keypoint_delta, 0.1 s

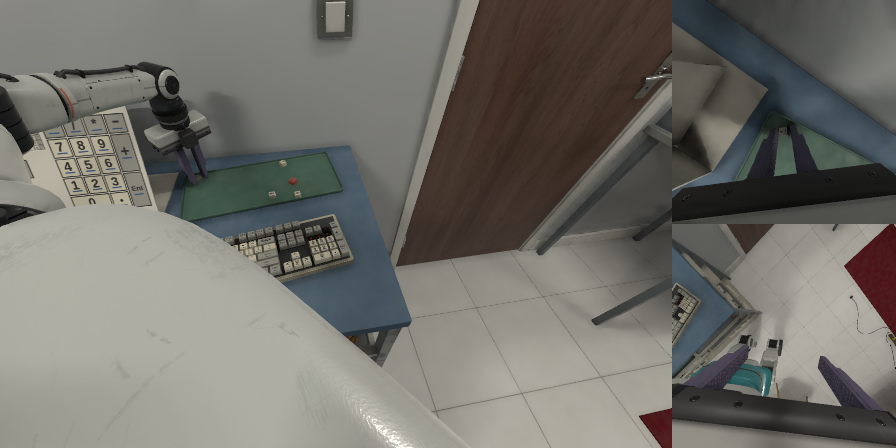R 311 71 -27, 0 100 0, 75 0 -66, 128. L -385 468 590, -9 99 7, 61 0 79, 24. Base. Head 41 49. Camera 1337, 0 75 66, 100 0 0

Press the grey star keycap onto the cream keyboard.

R500500500 L500500500491500488509500512 B500500500
